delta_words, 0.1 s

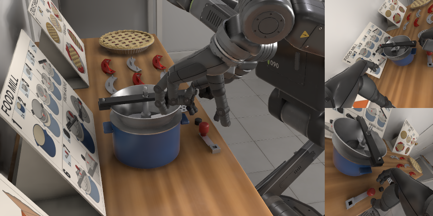R 109 484 846, 0 100 0, -84 0 54, 50, tips 15 14 125, 23 80 125, 6 79 126, -10 40 66, -22 39 59. L 55 334 584, 0 100 0, 88 0 -47, 96, tips 17 11 124, 23 -105 124, 6 -100 125, -10 -40 66, -21 -40 60. Base. Camera 556, 0 49 87, 100 0 0

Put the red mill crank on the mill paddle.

R right 0 open 1t500500500i500500500m500500500r500500499l501500499 L right 0t498501500i501499499m501494500r500500499l500500500 B500500500
